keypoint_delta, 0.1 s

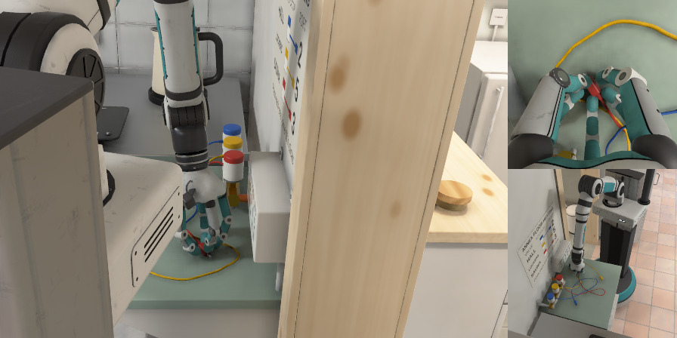R -60 605 847, 16 96 -22, -55 27 79, 23, tips 0 -16 144, 20 -7 147, 13 18 146, -13 17 146, -20 -7 147. Base. Camera 625, 3 46 89, 100 -6 0

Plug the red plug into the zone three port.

R501503498503498496498501503t500494503i500500500m500500501r500500501l500499500 B500500500
